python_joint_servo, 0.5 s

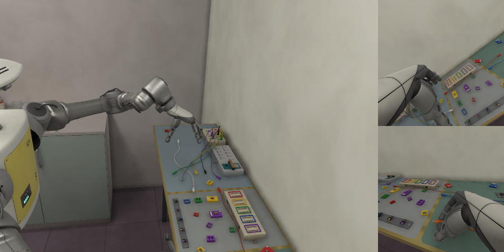R joints 53 55 -70 93 -124 24 -107, 640 -102 38, -1 61 -79, 100 1 0, 0, tips 18 39 122, 19 60 123, 7 49 67, -11 47 60. L joints 62 60 -39 124 59 -97 66, 636 224 334, 0 0 -100, -100 0 0, 104, tips 9 10 133, 25 -112 135, 7 -113 135, -11 -113 131. Torso joints 748. Base. Camera 445 -836 901, 18 89 -42, 98 -17 5
right.servo_j([0.923, 0.965, -1.225, 1.620, -2.166, 0.415, -1.867])
right.gripper.move(0.000)
right.move_thumb(0.018, 0.039, 0.122)
right.move_index(0.019, 0.060, 0.123)
right.move_middle(0.007, 0.049, 0.067)
right.move_ring(-0.011, 0.047, 0.060)
left.servo_j([1.090, 1.043, -0.688, 2.161, 1.027, -1.693, 1.150])
left.gripper.move(0.104)
left.move_thumb(0.009, 0.010, 0.133)
left.move_index(0.025, -0.112, 0.135)
left.move_middle(0.007, -0.113, 0.135)
left.move_ring(-0.011, -0.113, 0.131)
torso.move(0.748)
base.move(0.000, 0.000, 0.000)

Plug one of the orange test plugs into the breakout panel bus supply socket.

right.servo_j([0.830, 1.129, -0.965, 1.872, -2.366, 0.533, -1.642])
right.move_thumb(0.019, 0.051, 0.117)
right.move_index(0.022, 0.048, 0.117)
right.move_middle(0.007, 0.049, 0.068)
